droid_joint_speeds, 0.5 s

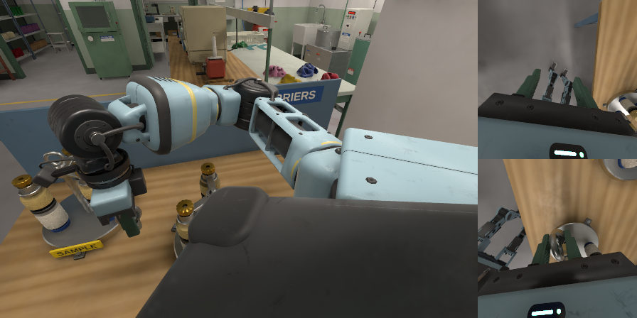R joints 109 52 -78 122 -86 99 22, 411 -220 231, 1 1 -100, 74 -67 0, 27. L joints 125 56 -81 120 -73 104 -96, 398 253 316, 0 1 -100, 31 -95 0, 64. Torso joints 450. Base. Head -66 38. Camera 124 -79 577, 32 -72 -61, -91 -41 0

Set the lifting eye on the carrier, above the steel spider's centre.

[0.11, 0.64, 0.24, 0.25, 0.31, 0.21, -0.32, 1.00, 0.00, 0.00, 0.00, 0.00, 0.00, 0.00, 0.00, 0.42, 0.000, 0.000, 0.000, 0.000, 0.00, 0.00]
